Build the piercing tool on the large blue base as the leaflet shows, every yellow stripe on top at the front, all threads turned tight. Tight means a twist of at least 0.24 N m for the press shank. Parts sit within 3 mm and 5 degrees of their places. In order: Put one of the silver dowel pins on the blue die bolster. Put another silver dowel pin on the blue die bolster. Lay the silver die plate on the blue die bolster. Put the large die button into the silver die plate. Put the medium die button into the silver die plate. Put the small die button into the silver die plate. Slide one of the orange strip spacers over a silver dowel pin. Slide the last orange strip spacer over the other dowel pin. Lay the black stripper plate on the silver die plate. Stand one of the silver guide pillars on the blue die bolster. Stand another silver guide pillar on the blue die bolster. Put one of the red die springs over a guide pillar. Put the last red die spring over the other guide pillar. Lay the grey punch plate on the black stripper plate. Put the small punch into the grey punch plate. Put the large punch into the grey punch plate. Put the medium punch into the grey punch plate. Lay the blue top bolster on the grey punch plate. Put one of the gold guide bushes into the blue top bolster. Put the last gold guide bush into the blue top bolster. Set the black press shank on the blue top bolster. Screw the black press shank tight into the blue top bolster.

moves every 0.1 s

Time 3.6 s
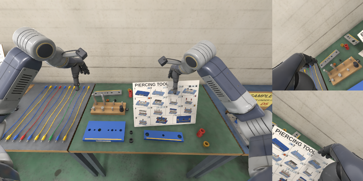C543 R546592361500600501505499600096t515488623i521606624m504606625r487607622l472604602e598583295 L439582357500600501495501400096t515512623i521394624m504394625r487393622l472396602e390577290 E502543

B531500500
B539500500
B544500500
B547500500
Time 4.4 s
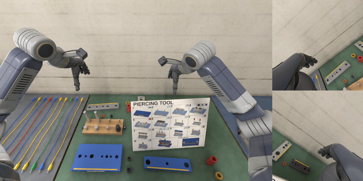C543 R546593360500600500505500600096t515488623i521606624m504606625r487607622l472604602e598583291 L439583356500600500495500400096t515512623i521394624m504394625r487393622l472396602e390577285 E502543

B535500500
B528500500
B519500500
B509500500
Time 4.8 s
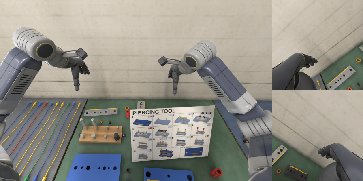C544 R546593359500600499505501600096t515488623i521606624m504606625r487607622l472604602e598583291 L439583355500600500495500400096t515512623i521394624m504394625r487393622l472396602e389577286 E502543

hold
hold
hold
hold
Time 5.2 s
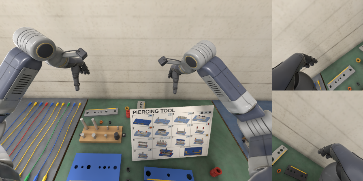C543 R546592361500600500505500600096t515488623i521606624m504606625r487607622l472604602e598583294 L439582356500600500495500400096t515512623i521394624m504394625r487393622l472396602e390577289 E502543

hold
hold
hold
hold
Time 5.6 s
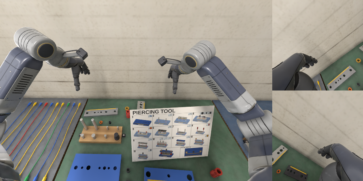C543 R546593360500600500505500600096t515488623i521606624m504606625r487607622l472604602e598583293 L439583356500600500495500400096t515512623i521394624m504394625r487393622l472396602e390577288 E502543

hold
hold
E503510
E510533
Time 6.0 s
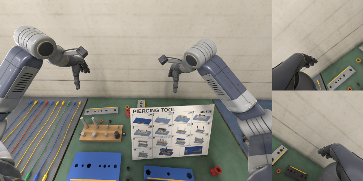C545 R547592360500600500506500600096t515488623i521606624m504606625r487607622l472604602e598583293 L440582357500600500494500400096t515512623i521394624m504394625r487393622l472396602e390576289 E503545

E517558
E521570
E518560
hold
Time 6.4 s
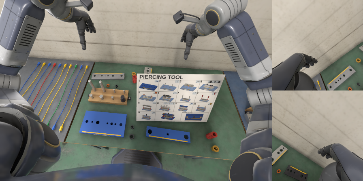C560 R557587360500600500514500599096t515488623i521606624m504606625r487607622l472604602e603578289 L451577365500600500486500401096t515512623i521394624m504394625r487393622l472396602e395571302 E507560

hold
hold
hold
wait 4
Li501500500r500507501l500501501
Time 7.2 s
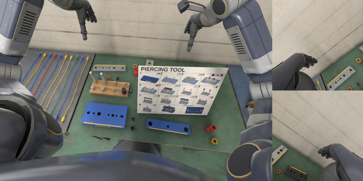C562 R559587360500600500515500599096t515488623i521606624m504606625r487607622l472604602e604577288 L452576366500600500485500401096t515512623i521394624m504394625r487393622l472396602e396571303 E508562

Li502500500m501500500r500533498l502518507
Li502500500m502500500r501561474l505549500
Lr502555453l507563474
Lr500530450l504543454
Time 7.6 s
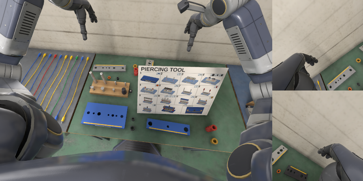C562 R559587360500600500515500599096t515488623i521606624m504606625r487607622l472604602e604577288 L452576366500600500485500401096t515512623i523394624m506394625r488458587l478456592e396571303 E508562

Lr501507470l501515461
Ll500501482
Lr501500496l501500494
L502501497t500493501i501511501m500508500r500500498l501500496
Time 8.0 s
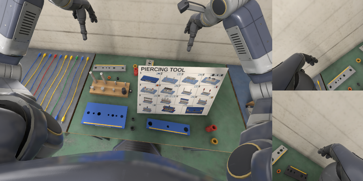C562 R559587360500600500515500599096t515488623i521606624m504606625r487607622l472604602e604577288 L452576366500600500485500401096t515512623i523395624m506394625r490460567l478462562e396571303 E508562

L505505494t500488501i501515501m500512500
L509513489500503500500t500488501i500513500m500512500
L514523484500507500500t500487500i500511500m500512500
L517532482500513500500t500488500i500512500m500512500
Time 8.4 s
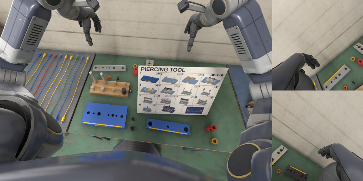C562 R559587360500600500515500599096t515488623i521606624m504606625r487607622l472604602e604577288 L457584361500600500477500403070t515496624i524413625m506410625r490460566l479461560e396576302 E508562

L517539482500521500500t500487500i500513500m500512500e498531481
L516546483500529500500t500488500i500512500m500512500e499535475
L514552484500535500500t500489500i500505500m500512500e502538472
L512556486500537499500t500492500i500504500m500505500e505535473
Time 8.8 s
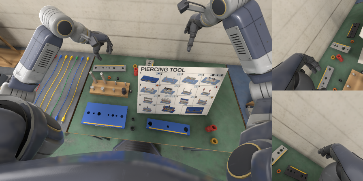C562 R559587360500600500515500599096t515488623i521606624m504606625r487607622l472604602e604577288 L463606354499600500436499423042t515482624i524426625m506425625r490460566l479461560e396591291 E508562

L510558489500538499500t500498500i500502500m500504500e507529478
L508558491501538500500t500502500i500501500m500501500e509522486
L505556494501536500500t500495499i500504499m500505499r500500499l500500499
L503551496500531500500t500498500i500501500m500501500r501500500l501500500
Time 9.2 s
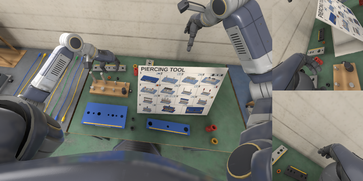C562 R559587360500600500515500599096t515488623i521606624m504606625r487607622l472604602e604577288 L466631351500600500405500467035t515479624i524429625m506429625r490460566l479461559e400602284 E508562

L502546497500524500500t500494499i500503499m500503499r500500499l500500499
L501540497501516500500t500501500i500499500m500499500r500500501l500500501
L501531497501508500500e506506499
L500522498501504500500i500498501
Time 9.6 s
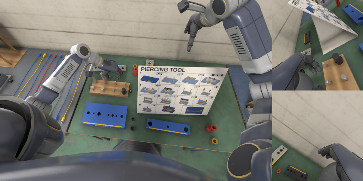C562 R559587360500600500515500599096t515488623i521606624m504606625r487607622l472604602e603577288 L467648350500600500401500488035t515478624i524429625m506428625r490460566l479461560e403605284 E508562

L500516499
L500510499500500500500l500500499
hold
L500500499
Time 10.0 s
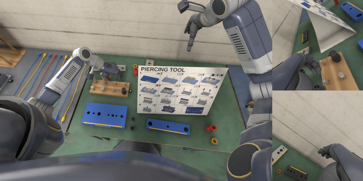C562 R559587360500600500515500599096t515488623i521606624m504606625r487607622l472604602e604577288 L467652351500600500401500489036t515479624i524428626m506428625r490460566l478461559e405607283 E508562

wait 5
L500498498
hold
hold
hold
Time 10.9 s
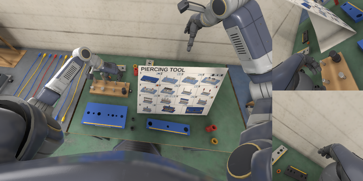C562 R559587360500600500515500599096t515488623i521606624m504606625r487607622l472604602e604577288 L467651350500600500401500488036t515479624i524428626m506428625r490460566l478461559e404607283 E508562

L500504499t500496501i500506500m500504501
L500509499
L500513499t500495500i500506500m500505500
L500515499t500494500i500506500m501506500
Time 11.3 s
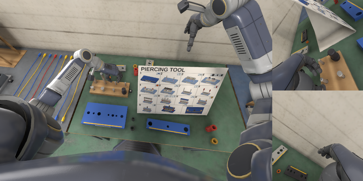C562 R559587360500600500515500599096t515488623i521606624m504606625r487607622l472604602e604577288 L467655350500600500401500488028t515475625i524433626m506432626r490460566l478461559e405608283 E508562

L500513499t500494500i500506500m501506500
L500509499i500506500m500505500
L500504499t500495500i500506500m500506500
Lt500495500i500506500m500506500
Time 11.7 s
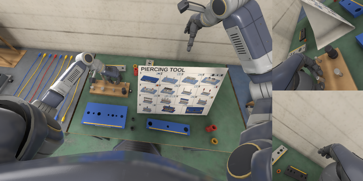C562 R559587360500600500515500599096t515488623i521606624m504606625r487607622l472604602e604577288 L467659350500600500401500489014t515469625i524441626m506439626r490460566l478461559e407609282 E508562

Lt500494500i500506500m500506500
Lt500494500i500507500m500506500
Lt500494500m500506500
Lt500498499i499503499m500502499
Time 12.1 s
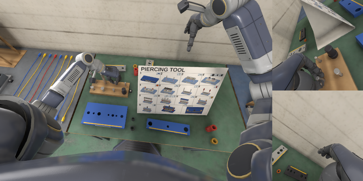C562 R559587360500600500515500599096t515488623i521606624m504606625r487607622l472604602e604577288 L467659350500600500401500489003t515464625i524447626m507445627r490460566l478461559e407609282 E508562

Lt500494498i499503498m499503498r500500498l501500499
Li499502499r500500497l501500497
Lt501491497i500502499m500505498
Lt501492498r500500497
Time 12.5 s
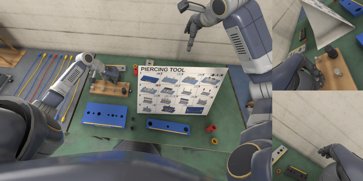C562 R559587360500600500515500599096t515488623i521606624m504606625r487607622l472604602e603577288 L467659350500600500401500489000t515464625i523451625m506446626r490460564l479461557e407609282 E508562

Ll500499498
hold
Li500499500r500499498
hold
L500498499
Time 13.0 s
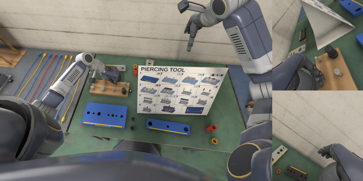C562 R559587360500600500515500599096t515488623i521606624m504606625r487607622l472604602e603577288 L467659350500600500401500489000t515464625i524451625m507446626r490459561l479460555e407609282 E508562

L500494499
L500489499
L500482499
L499476497e492491505
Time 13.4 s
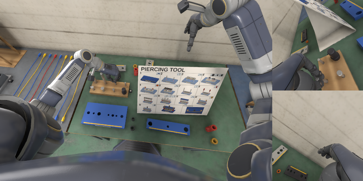C562 R559587360500600500515500599096t515488623i521606624m504606625r487607622l472604602e604577288 L467653350500600500401500488000t515464625i524451625m507446626r490459561l479460555e406608283 E508562

L495474490500501500500
L489476480500504500500
L482482468500508500500
L476489458500512500500
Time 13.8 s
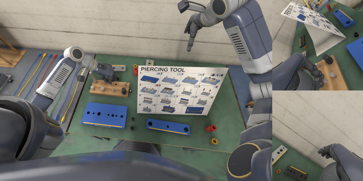C562 R559587360500600500515500599096t515488623i521606624m504606625r487607622l472604602e603577288 L460644340500600501400500497000t515464625i524451625m507446626r490459561l479460555e401607277 E508562

L473495452500516500500e487500468
L472498450499518500500e487497467
L471499449499518500500e490496466
L471500450499518500500t502491498m499505498
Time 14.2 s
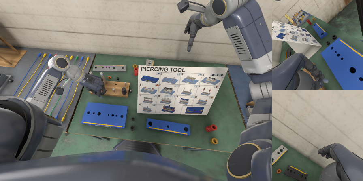C562 R559587360500600500515500599096t515488623i521606624m504606625r487607622l472604602e604577289 L448644319500600501403500523000t515464625i524451625m507446626r490459561l479460555e396607261 E508562

L473503453499516501500e492494466
L476506458499513501500e486483469
L482512468499509500500e484479476
L488517478499505500500e488483484
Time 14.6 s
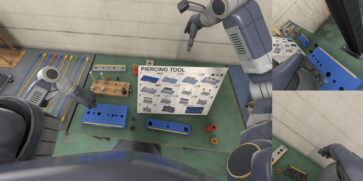C562 R559587360500600500515500599096t515488623i521606624m504606625r487607622l472604602e604577289 L438648304500600501408500539000t515463625i524451625m506446626r490459561l479460555e390601247 E508562

L494516489e495492493
L498512496e500499498
hold
L500501499
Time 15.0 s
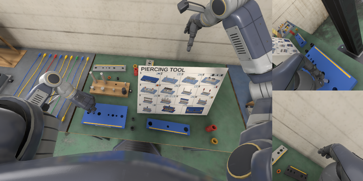C562 R559587360500600500515500599096t515488623i521606624m504606625r487607622l472604602e604577289 L437652302500600500408500540000t515463625i524451625m506446626r490459561l479460555e389599244 E508562

hold
hold
L502502498502500501500e498497499
L503504497504500502500e496495496
L502505497504500502500e496494497
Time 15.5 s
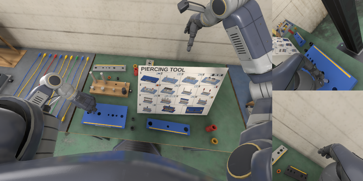C562 R559587360500600500515500599096t515488623i521606624m504606625r487607622l472604602e604577289 L438653301498600504408497539000t515463625i524451625m506446626r490459561l479460555e389598243 E508562

L501506498e496494500
L501506499501500500500e496494502
L501504499t500492497e496494503
L500502499e497496503
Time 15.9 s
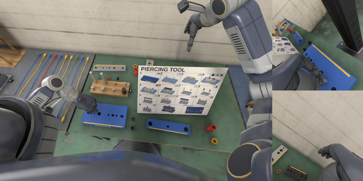C562 R559587360500600500515500599096t515488623i521606624m504606625r487607622l472604602e604577289 L438656301497600505408496540000t515463625i524451625m506446626r490459561l479460555e387595243 E508562

hold
hold
hold
L500497499e497496502
L500495499e494492504
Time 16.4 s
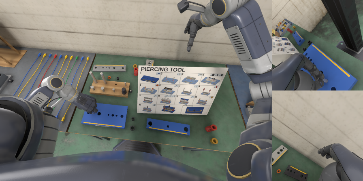C562 R559587360500600500515500599096t515488623i521606624m504606625r487607622l472604602e604577289 L438655301498600505408496539000t515463625i524451625m506446626r490459561l479460555e386594244 E508562

L501494499e493490504
L501494499e494491504
Le497494503
hold
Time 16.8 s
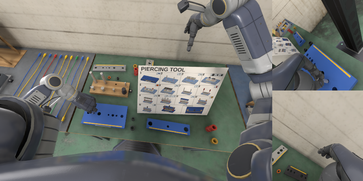C562 R559587360500600500515500599096t515488623i521606624m504606625r487607622l472604602e604577289 L438653301497600505408496540000t515463625i524451625m506446626r490459561l479460555e384590245 E508562

hold
hold
L500501499500500498500
L500503500500500496500
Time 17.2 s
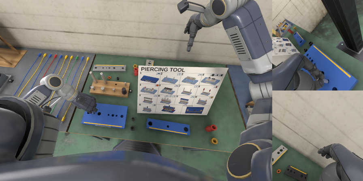C562 R559587360500600500515500599096t515488623i521606624m504606625r487607622l472604602e604577289 L438654301499600505408497540000t515463625i524451625m506446626r490459561l479460555e384591245 E508562

L500505500499500496500
L500506499499500497500
L501505499
L500503499
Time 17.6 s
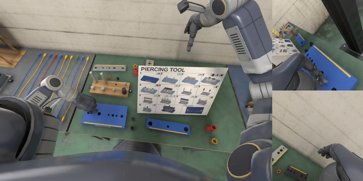C562 R559587360500600500515500599096t515488623i521606624m504606625r487607622l472604602e604577289 L438656302503600504408502539000t515463625i524451625m506446626r490459561l479460555e385592245 E508562

hold
hold
L501500499
hold
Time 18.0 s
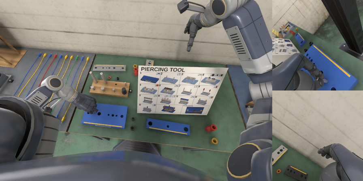C562 R559587360500600500515500599096t515488623i521606624m504606625r487607622l472604602e604577289 L438657302503600504408501540000t515463625i524451625m506446626r490459561l479460555e385593245 E508562

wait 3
L501500499
Lt499493498
hold
hold
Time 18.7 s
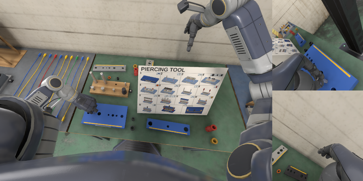C562 R559587360500600500515500599096t515488623i521606624m504606625r487607622l472604602e604577289 L438657302503600504408501540000t515463625i523451625m506446626r490459561l479460555e385593245 E508562

L501498499
L501496499
L501494499
L500493499
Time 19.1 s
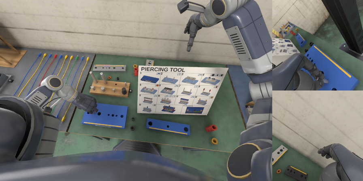C562 R559587360500600500515500599096t515488623i521606624m504606625r487607622l472604602e604577289 L438656301503600504408501540000t515463625i523451625m506446626r490459561l479460555e385592245 E508562

hold
hold
hold
L501501499501500499500e498498501
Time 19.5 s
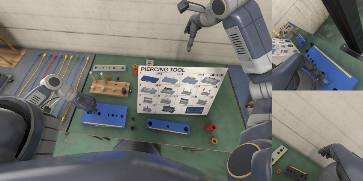C562 R559587360500600500515500599096t515488623i521606624m504606625r487607622l472604602e604577289 L438655302503600504408501540000t515463625i523451625m506446626r490459561l479460555e385592245 E508562

L501503499e496495501
L501504499501500499500e496494502
L501504499e497495503
L500504499e498498502
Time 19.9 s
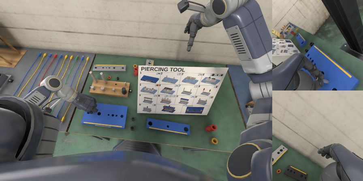C562 R559587360500600500515500599096t515488623i521606624m504606625r487607622l472604602e604577289 L438656302505600505408502539000t514463625i523452625m506446626r490459561l479460555e383589245 E508562

L500504499e500500501
L501503499
hold
hold
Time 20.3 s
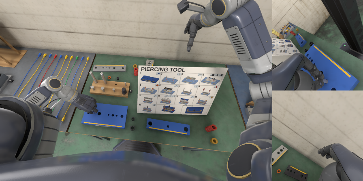C562 R559587360500600500515500599096t515488623i521606624m504606625r487607622l472604602e604577289 L438657302505600505408502540000t514463625i523452625m506446626r490459561l479460555e383589245 E508562

hold
L501499499
L501497499t501492498
L501495499
L501494499
